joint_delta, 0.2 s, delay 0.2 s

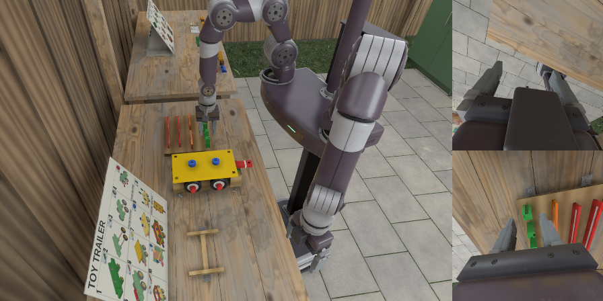R joints 14 20 62 94 -1 4 92, 325 -256 869, 1 0 -100, 97 -26 1, 46. L joints 41 32 11 118 0 19 -40, 319 412 981, 0 0 -100, 1 -100 0, 94. Torso joints 800. Base. Camera 673 668 1693, -31 -65 -69, -91 41 3

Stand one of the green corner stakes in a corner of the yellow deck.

R500548571395486487519500 L500525480511500484500501 T508 B500500500
